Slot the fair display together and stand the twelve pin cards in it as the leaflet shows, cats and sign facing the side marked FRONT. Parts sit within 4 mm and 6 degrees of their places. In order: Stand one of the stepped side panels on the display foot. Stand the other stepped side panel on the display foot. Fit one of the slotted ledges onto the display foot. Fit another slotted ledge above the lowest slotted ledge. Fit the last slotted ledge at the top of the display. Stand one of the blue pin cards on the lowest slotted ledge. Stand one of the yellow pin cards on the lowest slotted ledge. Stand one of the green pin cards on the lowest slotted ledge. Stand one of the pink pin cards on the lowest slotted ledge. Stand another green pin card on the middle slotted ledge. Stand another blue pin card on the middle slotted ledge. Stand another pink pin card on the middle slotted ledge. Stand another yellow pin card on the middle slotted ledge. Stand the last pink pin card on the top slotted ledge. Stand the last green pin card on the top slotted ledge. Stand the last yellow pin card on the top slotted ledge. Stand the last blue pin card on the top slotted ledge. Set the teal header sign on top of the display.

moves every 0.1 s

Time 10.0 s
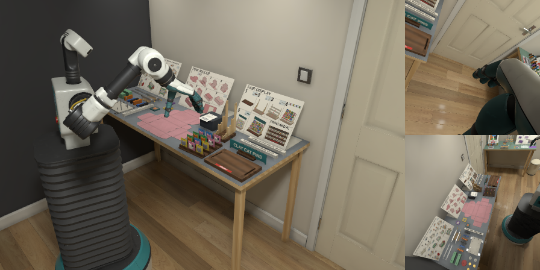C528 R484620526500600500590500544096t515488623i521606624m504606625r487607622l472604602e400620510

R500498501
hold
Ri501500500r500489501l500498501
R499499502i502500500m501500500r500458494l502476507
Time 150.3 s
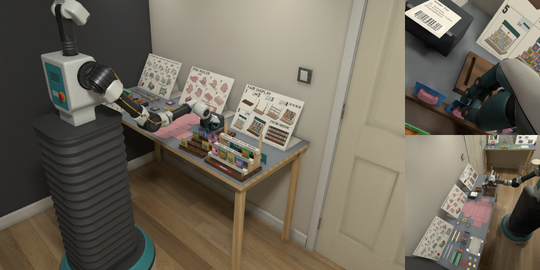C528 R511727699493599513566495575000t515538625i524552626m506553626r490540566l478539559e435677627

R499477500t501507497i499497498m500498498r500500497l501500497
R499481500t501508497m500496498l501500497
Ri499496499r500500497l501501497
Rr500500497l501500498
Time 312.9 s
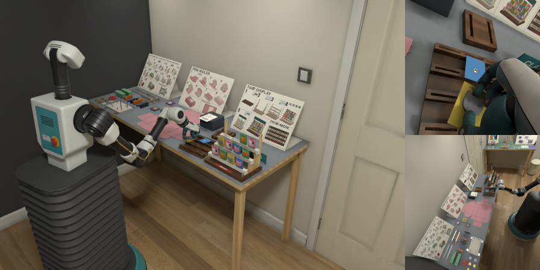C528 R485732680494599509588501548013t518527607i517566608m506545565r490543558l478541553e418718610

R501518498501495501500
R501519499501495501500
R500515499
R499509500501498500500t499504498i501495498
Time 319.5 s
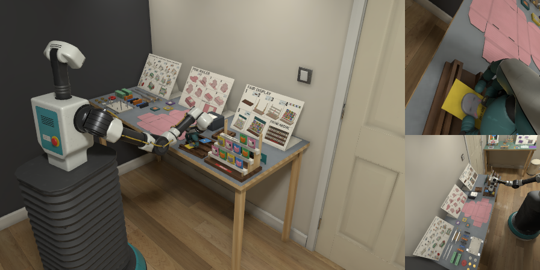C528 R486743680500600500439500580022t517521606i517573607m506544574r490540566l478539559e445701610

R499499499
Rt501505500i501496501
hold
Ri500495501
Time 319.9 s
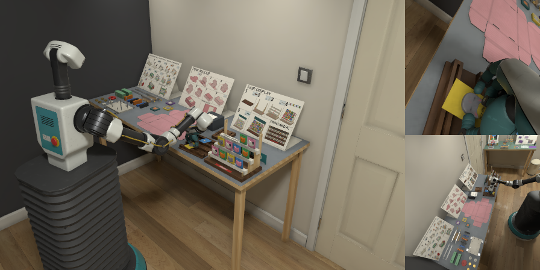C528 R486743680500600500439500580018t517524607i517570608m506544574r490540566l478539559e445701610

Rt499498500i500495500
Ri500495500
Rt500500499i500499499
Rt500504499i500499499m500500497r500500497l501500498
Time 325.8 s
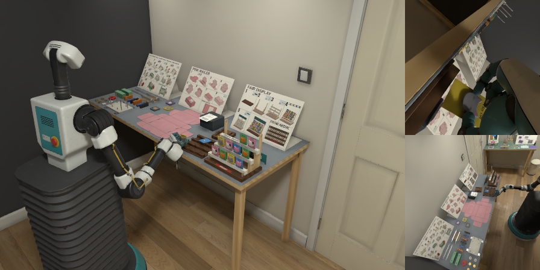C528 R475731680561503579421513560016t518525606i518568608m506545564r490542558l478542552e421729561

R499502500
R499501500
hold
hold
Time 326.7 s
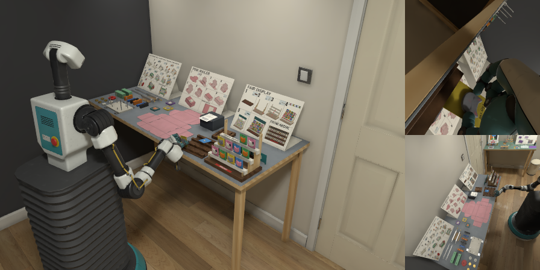C528 R475733680561503579421513560016t518525606i518568608m506545564r490542558l478542552e420730562

R497498502
R497498502501500500500
R498499500503500502500
R499500499504500505500
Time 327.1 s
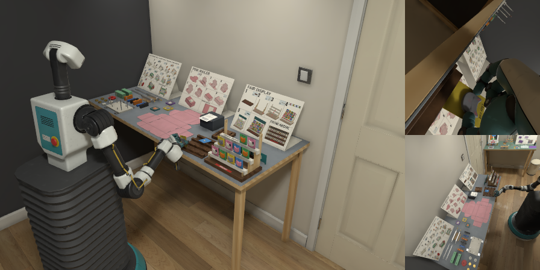C528 R474733681561503579421512560016t518525606i518568608m506545564r490542558l478542552e420730562

R501502498504500506500
R501503498504500505500
R501503499503500503500
R500502499503500502500
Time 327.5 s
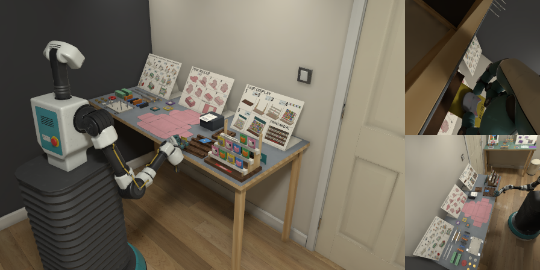C528 R475734680561503579420503561016t518525606i518568608m506545564r490542558l478542552e422729560

hold
hold
hold
R499500500
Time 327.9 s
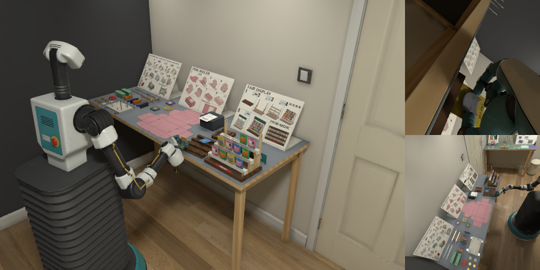C528 R475735680561502580420501561016t518525606i518568608m506545564r490542558l478542552e422729560

R499501500500500501500t499502500
Rt500501500i500499500
Rt500499500i500501500
Rt500496500i500503500
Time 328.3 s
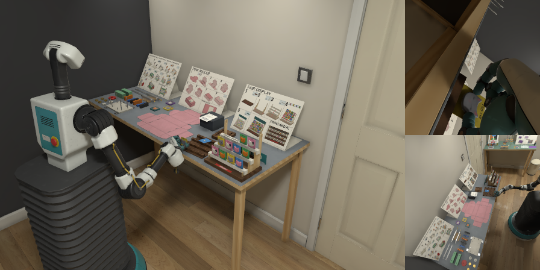C528 R475735680561503579420501561017t517525607i517568608m506545564r490542558l478542552e422728560

Rt500495501i500505500
Rt500496500
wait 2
R499498500
hold
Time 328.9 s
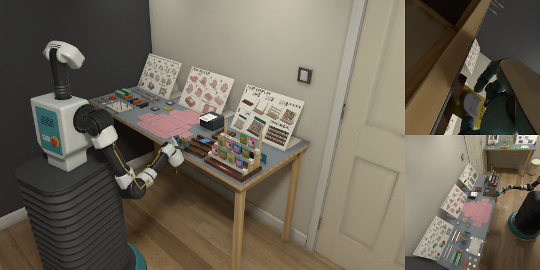C528 R475736680561503579420501561024t518520606i517573608m506545564r490542558l478542552e422728560

hold
R495495495t500505500i500495500m500499510r500498508l501498507
R491491490500502502500
R491481491499505507500i500495500
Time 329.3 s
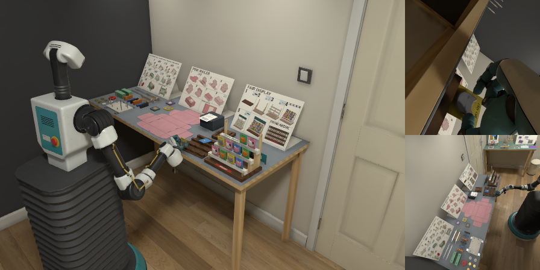C528 R473734678562504579421499562017t518524606i517569608m506543573r490540565l479539559e421729557

R494471497499510511500t500503500i500496500
R500470502499513514500
R504476504499514516500t500502500
R506485505498514516500
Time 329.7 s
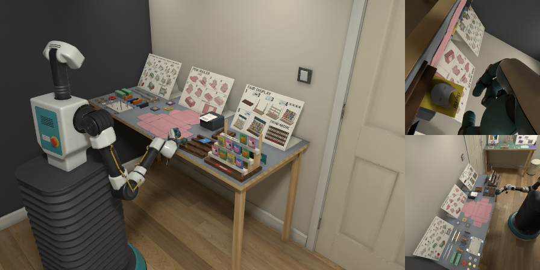C528 R474725678571518568433487573013t518527607i517566608m506544574r490540566l479539559e413732562

R507491505498515516500t500500499i501497499m500500499r500501499l500500499
R507495506498515516500t500501500i500499500m499500500r500501500l500499500
R507497506499514516500t500501499i500498499m500500499
R508498506499514516500t500501500i500501500m500500501r500500501l500500501
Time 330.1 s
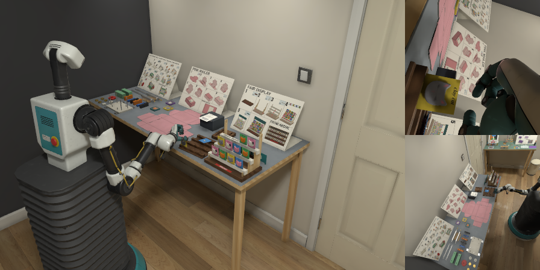C528 R478724679577535554452476584010t517528606i518564607m506543574r490541566l478539559e406733574

R509500506498514516500i500501500
R510500506498514516500
R510500506498514516500
R510499506498514516500
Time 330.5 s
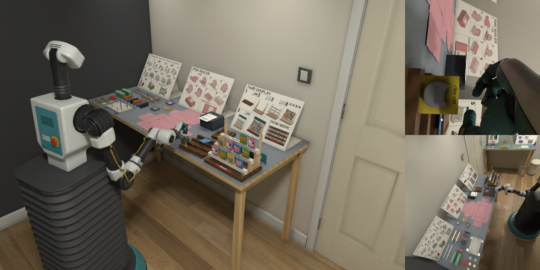C528 R482726681575553539474470592011t517528606i518565608m506543575r490540566l478539560e404732584

R510499506498514515500
R510500506498515515500
R510500506498514516500
R511500506498514516500
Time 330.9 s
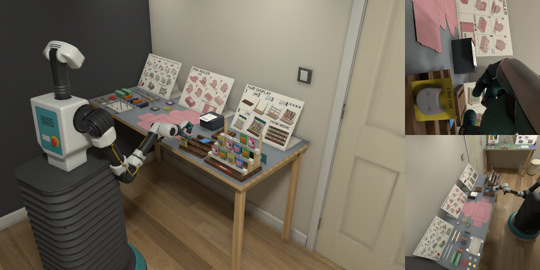C528 R486727683568569524498470595011t517528606i518565608m506543575r490540566l478539560e406729594

R512499506498514516500
R511500506498514516500
R511499506498514515500
R511500505498514515500
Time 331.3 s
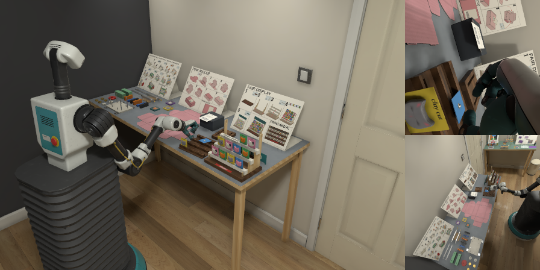C528 R491728685555583510522474594011t517528606i518565608m506543575r490540566l478539560e411725602

R512500505498514516500
R512500505498514516500
R513500506498514516500
R512500506499513515500
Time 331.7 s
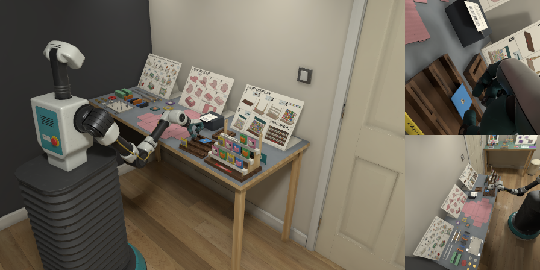C528 R495730687537593499544484589011t517528606i518565608m506543575r490540566l478539560e418719610

R512500505499514516500
R512500504498514516500
R512500505498514516500
R512501505498513515500
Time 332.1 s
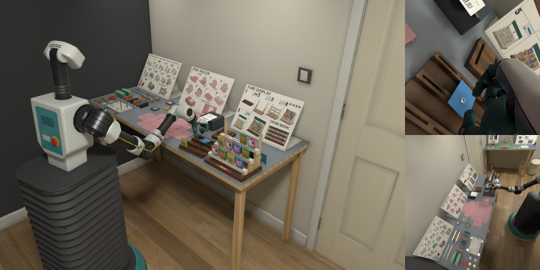C528 R499731688515599492561497579011t517528606i518565608m506543575r490540566l478539560e426710616

R512501504498513515500
R511502504499513515500
R509503503499512514500
R507508502499509509500
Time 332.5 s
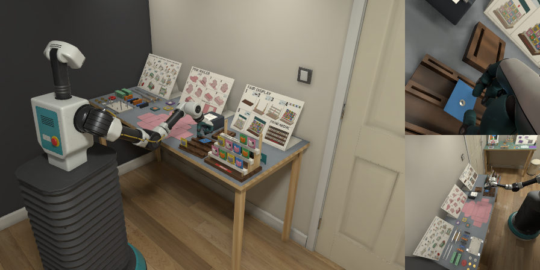C528 R503733690494599489573512568011t517528606i518565608m506543575r490540566l478539560e434700622

R504510501499504505500
R501508501
hold
R499499500501500499500
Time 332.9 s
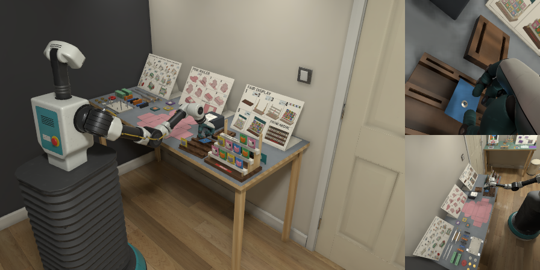C528 R504736690491599489574514566011t517528606i518565608m506543575r490540566l478539560e436697623

hold
hold
R499503500
R499509500
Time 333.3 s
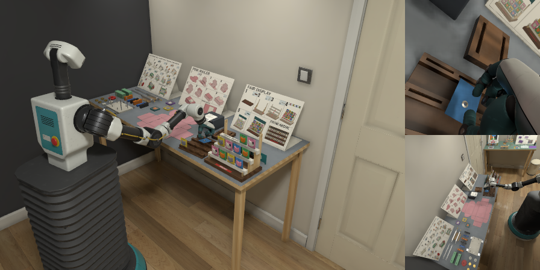C528 R504737690491599490574513566011t517528606i518565608m506543575r490540566l478539560e435698623

R499513500
R500512500
hold
R499501500
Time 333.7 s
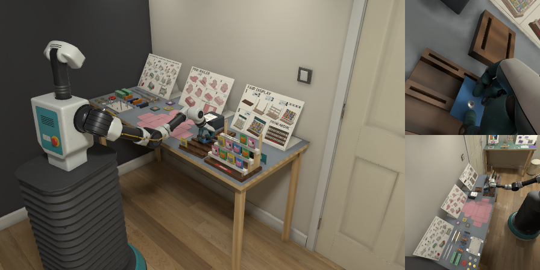C528 R505741690491599490574513566011t517528606i518565607m506543575r490540566l478539560e435698622

hold
Rt500505500i500495500
hold
hold
Rt500502500i500495500
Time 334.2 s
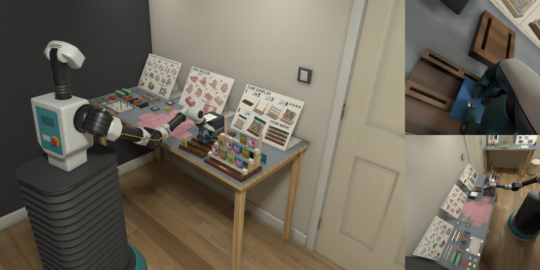C528 R505741691491599490574513566004t518533606i518560607m506543575r490540566l478539560e435698622

hold
Rt500502500i500495500
R499499499t500503500i501495500
Ri501495500
Rt500500499i500499499m500500499
Rt500502498i500497498m500500497r500500498l501500498
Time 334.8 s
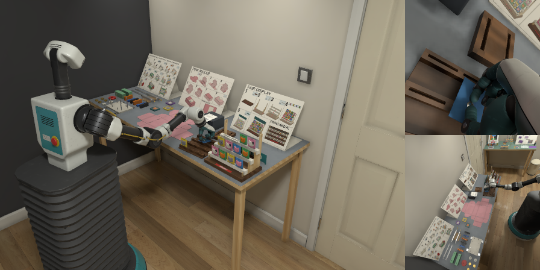C528 R505741691492599490574513566000t517534607i519555608m506543574r490540566l478539560e435698622

Rr500500497
R498499499t501504498i501496498m500500497l501500497
Rm500500497r500500497
Rm500500497r500500497l501500497
